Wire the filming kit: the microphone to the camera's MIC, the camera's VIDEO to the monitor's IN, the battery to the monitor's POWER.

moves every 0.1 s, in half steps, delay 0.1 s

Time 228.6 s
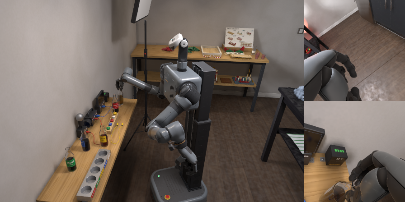C529 R429729722498600502433497574019t517528623i525564624m506564625r486543556e526720685 L542708448476596490405478522010t517472608i526435609m506456575r487459567e507703531

R500504500502498501500
R500504500
hold
R502496501
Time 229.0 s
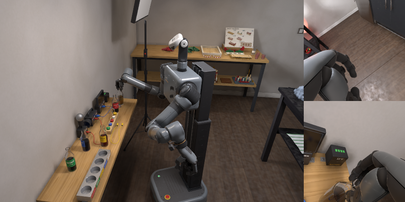C529 R429730722498600503432496573019t517528623i525564624m506564625r486543556e527720685 L542708448476596490405478522010t517472608i526435609m506456575r487459567e507703531

hold
hold
hold
R501498498
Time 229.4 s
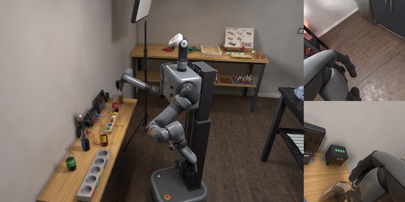C529 R429730722498600503432496573019t517528623i525564624m506564625r486543556e527720685 L542708448476596490405478522010t517472608i526435609m506456575r487459567e507703531

hold
R500500500t501510498i500495499m500494498
Rt500502500i500499500m500499500
Rt500499500i500501500m500501500
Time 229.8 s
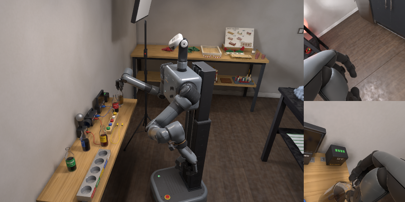C529 R429730722498600503432496573019t517528623i525564624m506564625r486543556e527720685 L542708448476596490405478522010t517472608i526435609m506456575r487459567e507703531

Rt500499500i500501500m500502500
Rt500498500i500502500m500502500
Rt500498500i500503500m500503500
Rt500493500i501508500m500508500r500499503
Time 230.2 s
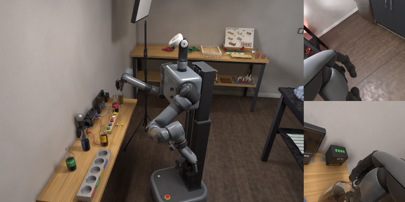C529 R429730722498600503432496573024t517526624i525566625m506566625r486543556e527720685 L542708448476596490405478522010t517472608i526435609m506456575r487459567e507703531

Rt500488499i501515499m500513499r500498506
Rt500484500i502519499m500516499r500497507
Rt500483500i502517500m500517500r500499506
Rt500489500i501510500r500500504
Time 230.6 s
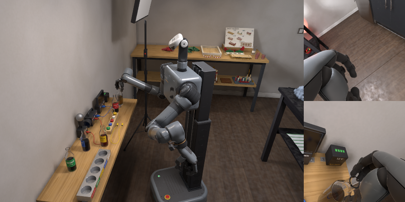C529 R429730722498600503432496573049t517514623i527581624m506579625r487540562e527720685 L542708448476596490405478522010t517472608i526435609m506456575r487459567e507703531

Ri500503500m500506500
Rr500500502
hold
hold
hold
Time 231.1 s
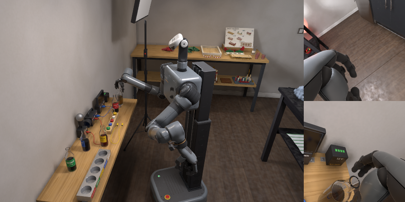C529 R429730722498600503432496573070t517503623i527590624m506590625r487540567e527720685 L542708448476596490405478522010t517472608i526435609m506456575r487459567e507703531

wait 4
R500496500
R500484500
R502472501
R502462501
R500458500
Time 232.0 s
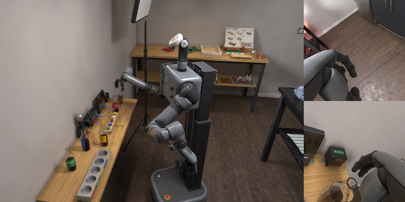C529 R429727722498600503432496573070t517503623i527590624m506590625r487540567e526720686 L542708448476596490405478522010t517472608i526435609m506456575r487459567e507703531

R500464500
R500474500
hold
R500496500
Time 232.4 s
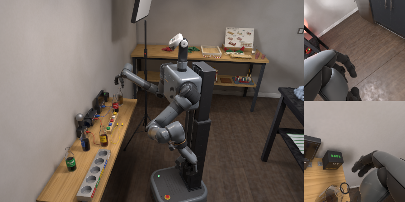C529 R429719722498600503432496573070t517503623i527590624m506590625r487540567e522719687 L542708448476596490405478522010t517472608i526435609m506456575r487459567e507703531

hold
hold
R496494494504500501500t500496500i500504500m500504500
R487486484511500504500t500491500i501509500m500509500
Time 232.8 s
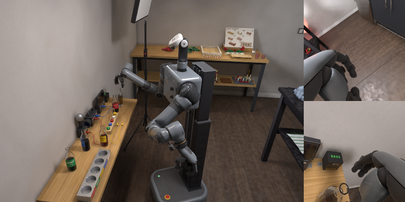C529 R429718721497600504432495573071t517503623i528590624m506591625r487540567e522718688 L542708448476596490405478522010t517472608i526435609m506456575r487459567e507703531

R478476469519498507500t500486499i501511501m500514500
R470468456527494509500t500488499i501510500m500513500
R465464443530492512500i501507499
R463466436529490514500t501497499
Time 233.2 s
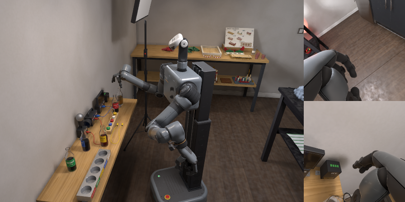C529 R423712714491598519431480569096t516489622i529603625m506605625r487540567e521718688 L542708448476596490405478522010t517472608i526435609m506456575r487459567e507703531

R463468427526486515500e490496504
R464472419524484514500i500502499e490496504
R468476414521482513500
R472480409519478512500
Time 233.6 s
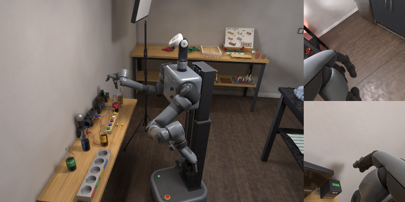C529 R415706698478590537427460556096t517487622i529604624m506607625r487540567e518718688 L542708448476596490405478522010t517472608i526435609m506456575r487459567e507703531

R475482406515476510500
R478486405511476509500
R483492404508476507500e485500494
R489496405507474505500e487500495
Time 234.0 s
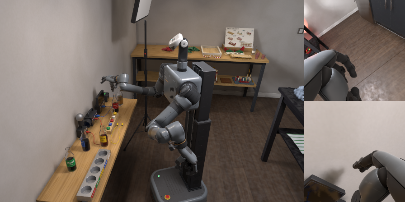C529 R409702677464584541422449537096t517487622i529602625m506607625r487540567e514718686 L542708448476596490405478522010t517472608i526435609m506456575r487459567e507703531

R497504406503472503500e493504491
R505514407500474500500e501506487
R517526414495474496500e511508489
R527536422490476494500e525510493
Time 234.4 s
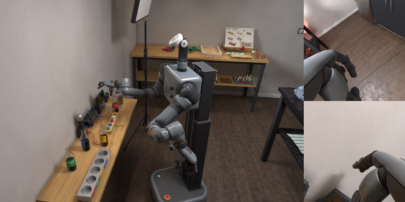C529 R409703656456582535418447520096t517487622i529602625m506607625r487540567e512718684 L542708448476596490405478522010t517472608i526435609m506456575r487459567e507703531

R540548434487478490500
R548558446486482486500
R556562458485486483500
R561564466486488481500
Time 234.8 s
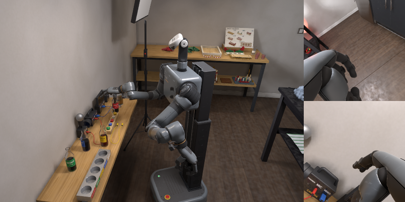C529 R418715642459589521411456511096t517487622i529602625m506607625r487540567e520721682 L542708448476596490405478522010t517472608i526435609m506456575r487459567e507703531

R565564472487490480500
R567562479487494480500e557498508
R571562484487496478500
R572560488488496476500
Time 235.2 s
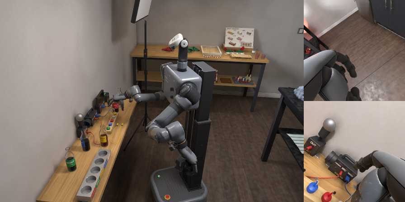C529 R433729636472595509405471510096t517487622i529602625m506607625r487540567e533721683 L542708448476596490405478522010t517472608i526435609m506456575r487459567e507703531

R571556490491498475500
R566556492492498477500
R547556495494498483500
R524556499496500488500
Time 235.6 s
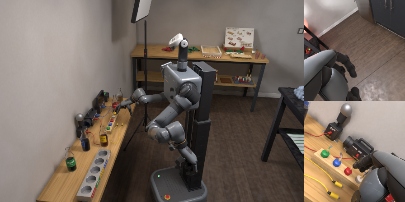C529 R449742634488599502401488509096t517487622i529602625m506607625r487540567e546720684 L542708448476596490405478522010t517472608i526435609m506456575r487459567e507703531

R502556501499500493500
R486552503499500497500
R484538502e490500503
R490524503
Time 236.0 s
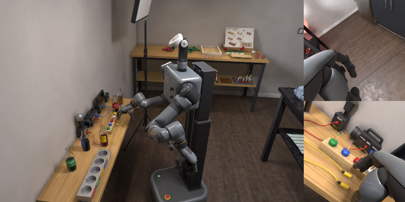C529 R449754634493600500401493509096t517487622i529602625m506607625r487540567e549719684 L542708448476596490405478522010t517472608i526435609m506456575r487459567e507703531

R495512502
hold
hold
hold
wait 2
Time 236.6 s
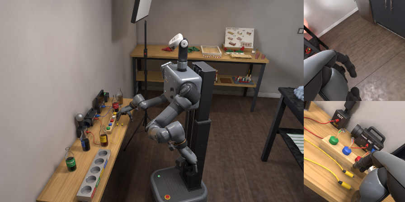C529 R448756634493600500401493509096t517487622i529603624m506607625r487540567e548719684 L542708448476596490405478522010t517472608i526435609m506456575r487459567e507703531

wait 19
R497508497500506500500
R494516493500512500500
R489526491501518498500
R485530490501522498500
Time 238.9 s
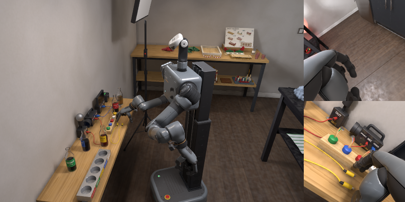C529 R447759633493600501401493515096t517487622i529603624m506607625r487540567e548720682 L542708448476596490405478522010t517472608i526435609m506456575r487459567e507703531

R481524493500518500500
R480514496500510500500
R478506500
R480502503
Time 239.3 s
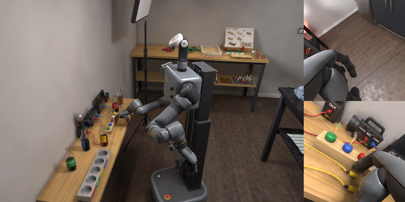C529 R443763632494600502404493526096t517487622i529603624m506606625r487540567e544723675 L542708448476596490405478522010t517472608i526435609m506456575r487459567e507703531

R478502502500500500500
R478502502i500505498m500502499
R478502502
R478500502i501506498
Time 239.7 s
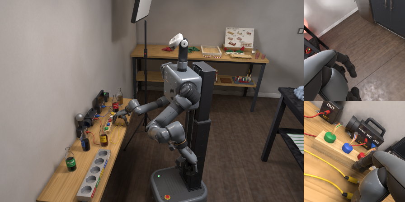C529 R438763632493600502404493527096t517487622i529603625m506606625r487540567e541724674 L542708448476596490405478522010t517472608i526435609m506456575r487459567e507703531

R478500502i501507497
R477502504m500502500
R481500503i501505498m500500501
R488500502
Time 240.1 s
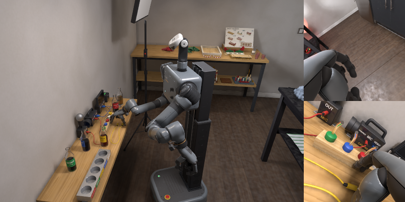C529 R434764633494600502404493526096t517487622i529605624m506608624r487540567e537725673 L542708448476596490405478522010t517472608i526435609m506456575r487459567e507703531

R494500500i501506498m500499500
R498500499
R506498500
R513492499
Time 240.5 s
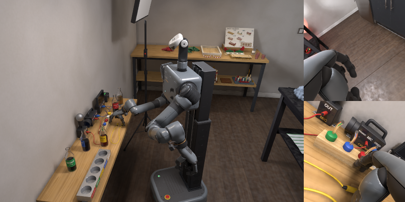C529 R433764633494600502404493526096t517487622i529609622m506607625r487540567e535725673 L542708448476596490405478522010t517472608i526435609m506456575r487459567e507703531

R520480493i500499500e510498506
R525468486i500496501
R523454481
R520444478i500498501
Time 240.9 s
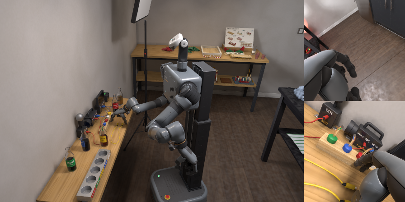C529 R437758631493600502404493526096t517487622i529607622m506607625r487540567e538725673 L542708448476596490405478522010t517472608i526435609m506456575r487459567e507703531

R514450482
R509466489
R505482493
hold
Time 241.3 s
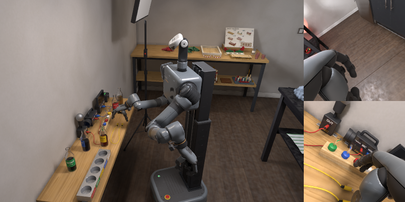C529 R440749627493600502404493526096t517487622i529606623m506607625r487540567e537725671 L542708448476596490405478522010t517472608i526435609m506456575r487459567e507703531

hold
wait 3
R500502500
hold
hold
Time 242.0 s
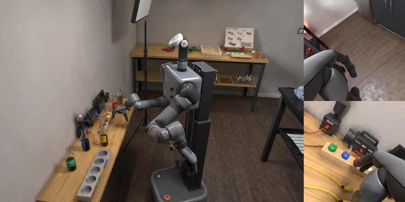C529 R440749627494600502404493526096t517487622i529606623m506607625r487540567e537725670 L542708448476596490405478522010t517472608i526435609m506456575r487459567e507703531

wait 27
Rm500498500
Rm500481499
Ri500499500m500456486
Rm500445464
Rm500458457
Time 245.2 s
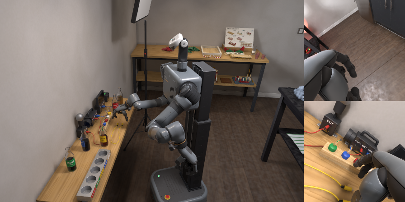C529 R440749627494600502404493526086t517487622i529605623m506574617r487540567e537725670 L542708448476596490405478522010t517472608i526435609m506456575r487459567e507703531

Rm500481469
hold
Rm500499494
Rm500500495
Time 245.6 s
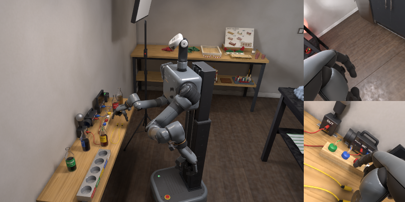C529 R440749627494600502404493526071t517487622i529605623m506544579r487540567e537725670 L542708448476596490405478522010t517472608i526435609m506456575r487459567e507703531

hold
Rt500512502i499489502
R500502496t500517501i499483500
R500504489498498499500t500517497i499484497
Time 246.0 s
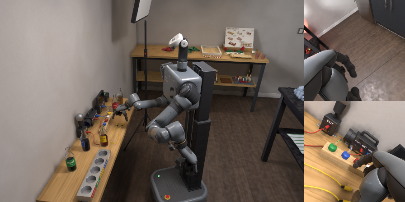C529 R440749627494600502404493526062t517493623i528599625m506544575r487540567e537725670 L542708448476596490405478522010t517472608i526435609m506456575r487459567e507703531

R500506483496496499500t500512491i499487490
R500510478496494499500t500512485i499488486
R499512476497494497500t500511488i499489489
R500512474497494497500t500510493i499490494
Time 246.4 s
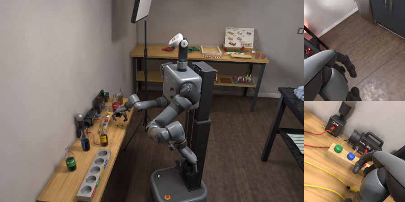C529 R440751623495600500403495523032t518513612i527578612m506544575r487540567e537726669 L542708448476596490405478522010t517472608i526435609m506456575r487459567e507703531

R499510471496494499500t500510497i499491498
R499510471496494499500t500506499i500494499
R500512472494494498500i500495500e489502496
R500512472494494498500i500496500e491502496
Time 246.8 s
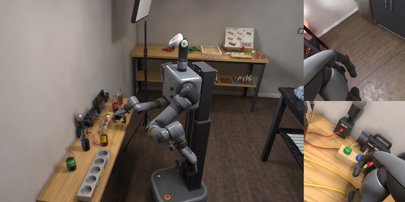C529 R440753616497600497402498519017t518523607i526569609m506544575r487540567e535726667 L542708448476596490405478522010t517472608i526435609m506456575r487459567e507703531

R500512472497494497500t500501500e490502492
R500510472497494497500t500502500e486500498
R500512472494494498500t500504500e483498504
R500512472494494498500t500504499i500496499m500500499r500500499e480498507
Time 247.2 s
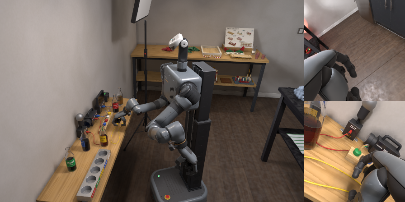C529 R440756610499600494401500515013t518525608i526565609m506544575r487540567e532727666 L542708448476596490405478522010t517472608i526435609m506456575r487459567e507703531

R500512474496494499500t500501500i500500501m500500501r500501500e479498504
R499512476496496499500t500502499i500497499m500500499r500500499e485500500
R499512480497496497500t499500500i500502500m500500501r500500501
R500514485
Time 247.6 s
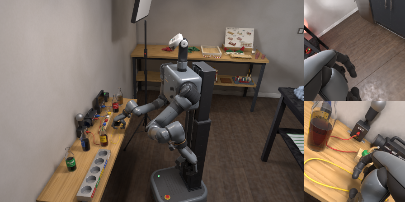C529 R440759604501600491401502511009t518528607i525563609m506544574r487540566e529726667 L542708448476596490405478522010t517472608i526435609m506456575r487459567e507703531

R499516491498498499500
R500518496
R500518500
R502518501
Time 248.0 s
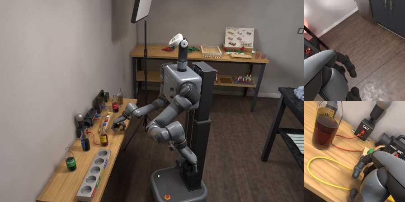C529 R440762602502599490401503510010t517528607i526565609m506544575r487540567e528726666 L542708448476596490405478522010t517472608i526435609m506456575r487459567e507703531

R502516501
R500512500
R500508500
hold
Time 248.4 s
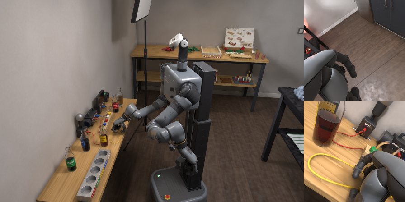C529 R440765602502599490401503510010t517528607i526565609m506544575r487540567e529726666 L542708448476596490405478522010t517472608i526435609m506456575r487459567e507703531

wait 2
R500502500
R500508500
R498510499
R498510499
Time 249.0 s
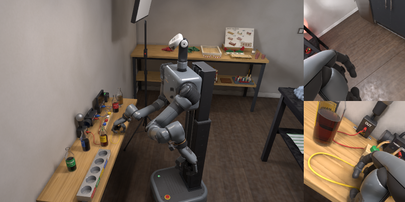C529 R440767603502599490401503510010t517528607i526565609m506544575r487540567e529726666 L542708448476596490405478522010t517472608i526435609m506456575r487459567e507703531

R500510500
R500510500
R500510500
R500510500
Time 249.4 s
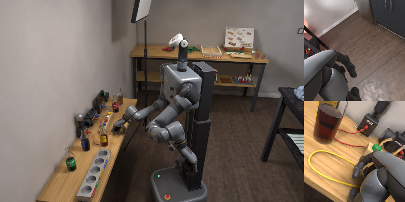C529 R440769602502599490401503510010t517528607i526565609m506544575r487540567e529726666 L542708448476596490405478522010t517472608i526435609m506456575r487459567e507703531

R500510500
R500510500
R500510500
R502510501
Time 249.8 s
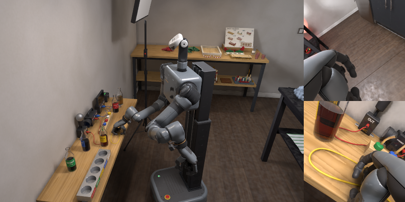C529 R440771602502599490401503510010t517528607i526565608m506544575r487540567e529726666 L542708448476596490405478522010t517472608i526435609m506456575r487459567e507703531

R500500500i500501501
Rt501500501
R500500500i500500501
hold
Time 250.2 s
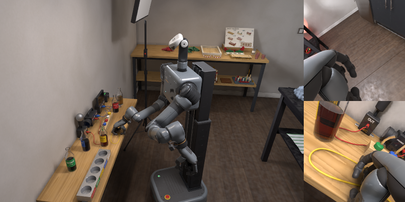C529 R440771602502599490401503510010t517527607i526565608m506544575r487540567e529727666 L542708448476596490405478522010t517472608i526435609m506456575r487459567e507703531

hold
Ri500500501
Rt500504500i500496500
Rt500505500i500495500
